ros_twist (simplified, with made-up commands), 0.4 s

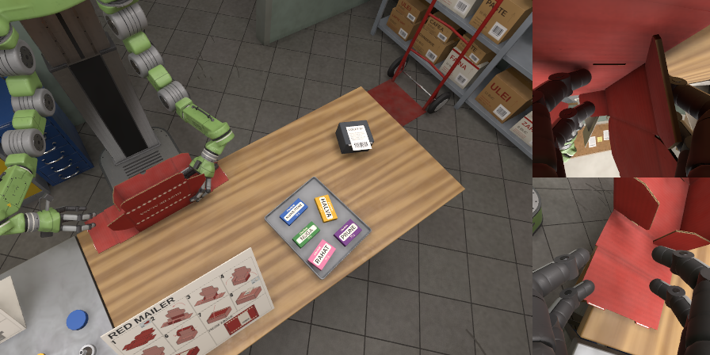R 568 -235 914, 4 76 -65, 79 37 48, 58, tips 19 -37 146, 18 37 147, -18 38 146, -18 -37 147. L 652 104 884, 32 -77 -55, 94 31 11, 56, tips 18 36 147, 18 -36 146, -18 -35 146, -18 36 147. Base. Camera 1222 31 2009, -37 28 -88, 53 84 4

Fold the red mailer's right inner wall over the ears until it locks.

right_twist: {linear: {x: -0.034, y: -0.047, z: -0.010}, angular: {x: 0.05, y: -0.59, z: 0.42}}
right_gripper: {position: 0.058}
right_thumb: {thumb_x: 0.000, thumb_y: 0.000, thumb_z: 0.000}
right_index: {index_x: 0.000, index_y: 0.000, index_z: 0.000}
right_middle: {middle_x: 0.000, middle_y: 0.000, middle_z: 0.000}
right_ring: {ring_x: 0.000, ring_y: 0.000, ring_z: 0.000}
left_twist: {linear: {x: 0.000, y: 0.000, z: 0.000}, angular: {x: 0.00, y: 0.00, z: 0.00}}
left_gripper: {position: 0.056}
left_thumb: {thumb_x: 0.000, thumb_y: 0.000, thumb_z: 0.000}
left_index: {index_x: 0.000, index_y: 0.001, index_z: 0.002}
left_middle: {middle_x: 0.000, middle_y: 0.000, middle_z: 0.000}
left_ring: {ring_x: 0.000, ring_y: 0.000, ring_z: 0.000}
cmd_vel: {linear: {x: 0.000, y: 0.000}, angular: {z: 0.000}}
